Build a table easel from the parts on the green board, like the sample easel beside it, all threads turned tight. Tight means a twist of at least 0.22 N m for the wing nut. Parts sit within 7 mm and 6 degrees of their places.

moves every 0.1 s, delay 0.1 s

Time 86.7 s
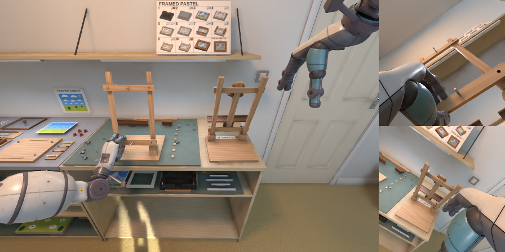C530 R582532354499600499500501600119t521486652i530630654m506630655e659545275 L418618407501527596498596473024t521465653i533420654m508421654e356562280 E500530

L500501503
hold
hold
hold
L500500502
L500501505
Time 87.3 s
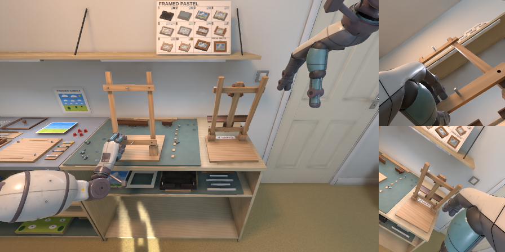C530 R582532354499600499500501600119t521486652i530630654m506630655e659545275 L418618408501527596498596473024t521465653i533420654m508421654e356562280 E500530

L500502507
L500502507500499499500
L500501506
L501501506
hold
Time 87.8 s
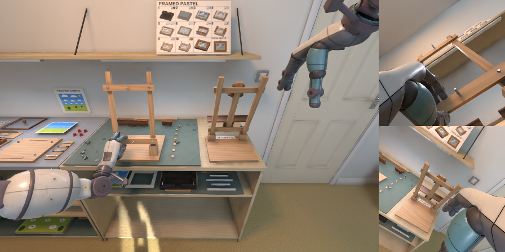C530 R582532354499600499500501600119t521486652i530630654m506630655e659545275 L418619411501527596499596473024t521465653i533420654m509421654e358563282 E500530

hold
hold
hold
L500500501t501483496i500508498m500509497
Lt500501500i500501500m500501500
L500500501i500499500m500499500
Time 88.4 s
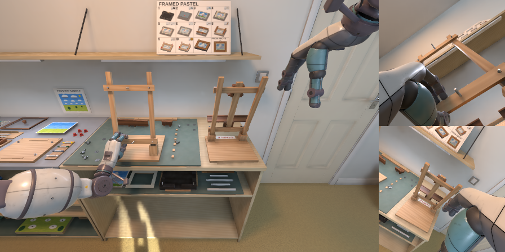C530 R582532354499600499500501600119t521486652i530630654m506630655e659545275 L419619412501527596499596473025t520466653i533421654m509421654e358563283 E500530

hold
Lt500499500i500498500m500499500
L500500498t500500499m500499500e500496501
L500497487t500504500i500495500m500495500
L500493476t501508499i500491500m500490499
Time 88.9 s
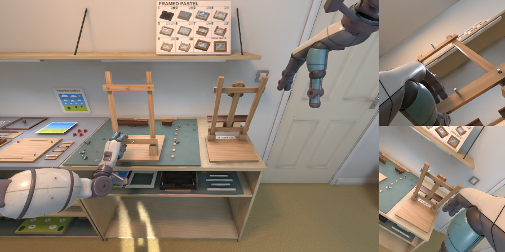C530 R582532353499600499500501600119t521486652i530630654m506630655e659545274 L419618410501527596499596473031t520469653i533417654m509418654e357562281 E500530

L499492470t501512500i500488501m500488500
L499492472t501507500i500492500m500492500e487493483
L500495483
Lt500499500i501500500
hold
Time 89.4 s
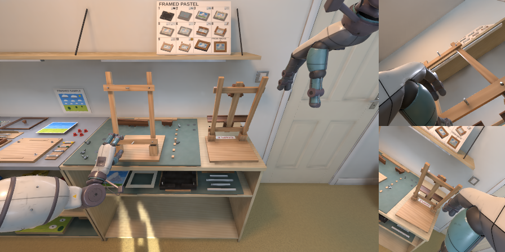C530 R582532353499600499500501600119t521486652i530630654m506630655e659545275 L419615399501527596499596473052t521478653i533407654m509407654e352560275 E500530

L500501501
hold
hold
L499499499
hold
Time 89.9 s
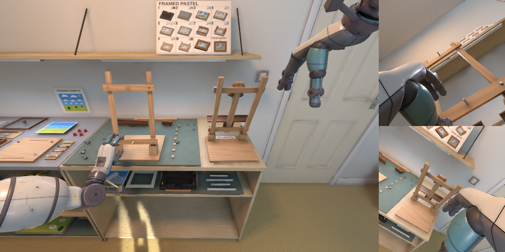C530 R582532353499600499500501600119t521486652i530630654m506630655e659545275 L418615399501527596499596473050t521477653i534407655m509407654e352560275 E500530

hold
L500500500
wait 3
R499501500500500501500
R496502501500500503500
R493503501500501505500
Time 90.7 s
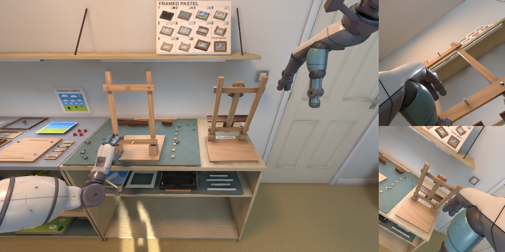C530 R582532353498600499500501600119t521486652i530630654m506630655e659545275 L418615399501527596499596473050t521477653i534407655m509407654e352560274 E500530

R489503501500501507500e502501497
R486504500500502509500e503500495
R484505500500502511500e504503494
R481506500499503514500e504505494
R479506500498504516500e504503493
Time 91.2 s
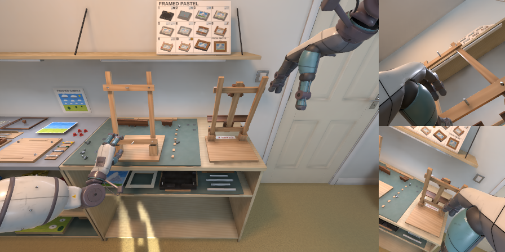C530 R574534354483598499503501600119t521486652i530630654m506630655e660546273 L418615399501527596499596473050t521477653i534407655m509407654e352560274 E500530

R477505499497504518500e505505492
R475504498496504520500e505504491
R473504497495505523500e506505489
R471500495494506525500e506506489
R471501494492507527500e506507488
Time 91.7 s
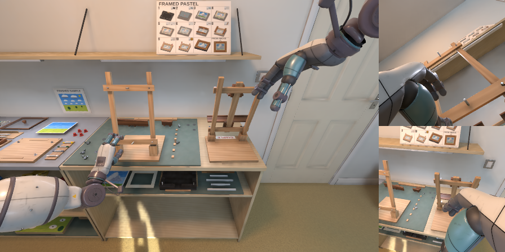C530 R559536353449586496510511599119t521486652i530630654m506630655e662548270 L418615399501527596499596473050t521477653i534407655m509407654e352560274 E500530

R472497494490508528500e506506488
R473494493487508530500e506507488
R474492493485509532500e506506487
R476489493482510533500e507504485
R480486494480510534500e507504485
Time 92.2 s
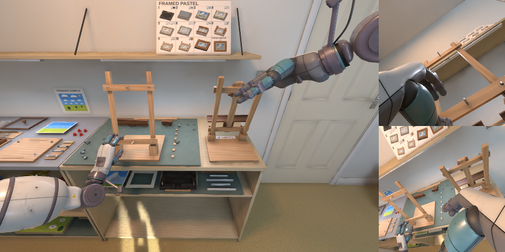C530 R543531350412546492512539591119t521486652i530630654m506630655e665552264 L418615399501527596499596473050t521477653i534407655m509407654e352560274 E500530

R484485495478510535500e507505484
R489485497476510536500e507505483
R494483500473510537500e507504483
R498484503471510538500e506506485
R502483504469509538500e505504486
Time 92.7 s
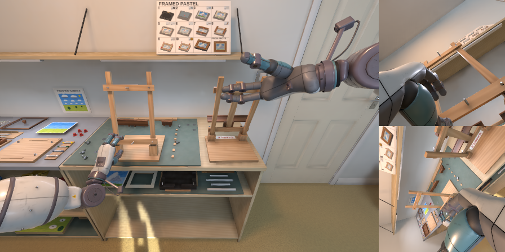C530 R535520349402481505488576564119t521486652i530630654m506630655e668554256 L418615399501527596499596473050t521477653i534407655m509407654e352560274 E500530

R505484506467508539500e504504488
R507486508465506541500e503503490
R509490511463505542500e502505493
R512494514462504542500e501505495
R514501515461503542500e501505496
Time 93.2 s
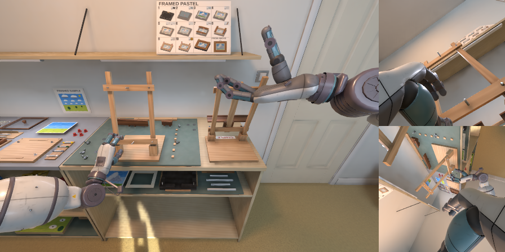C530 R541510355439435545434573517119t521486652i530630654m506630654e670556250 L418615399501527596499596473050t521477653i534407655m509407654e352560274 E500530

R517508517461503542500
R518515518461503541500
R519522518462504540500e501505497
R520529517463505540500e502503496
R520534514465506539500e501504496
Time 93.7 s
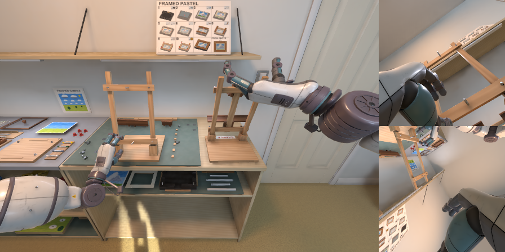C530 R552518367490459590401506491119t521486652i530630654m506630654e671559248 L418615399501527596499596473050t521477653i534407655m509407654e352560274 E500530

R519539511466506537500e500505496
R518542508467507536500e501504496 L500500500
R517545504469509534500e501503497
R516546501471510532500e500503497
R514545498473511530500e501503497
